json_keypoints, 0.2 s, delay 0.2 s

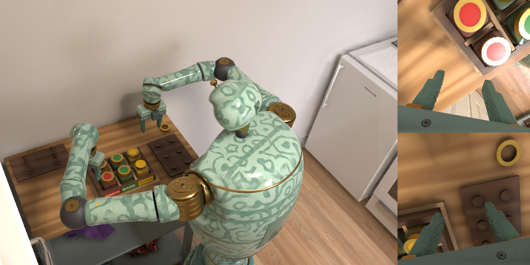R 516 -63 977, 0 1 -100, -29 -96 -1, 63. L 480 276 989, 0 -1 -100, -93 -37 0, 57. Base. Camera -378 824 2238, 41 -57 -71, -74 -66 10
{"right": {"points": [515.5, -64.1, 1096.7, 527.6, -23.5, 977.1, 503.8, -102.6, 976.3]}, "left": {"points": [479.7, 277.5, 1109.3, 444.1, 261.9, 989.3, 516.1, 290.5, 989.2]}, "base": [0.0, 0.0, 0.000]}

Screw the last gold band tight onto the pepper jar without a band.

{"right": {"points": [529.8, -123.5, 1079.2, 507.8, -88.4, 959.3, 554.0, -156.8, 959.1]}, "left": {"points": [479.8, 277.6, 1109.2, 444.2, 262.0, 989.3, 516.2, 290.6, 989.2]}}
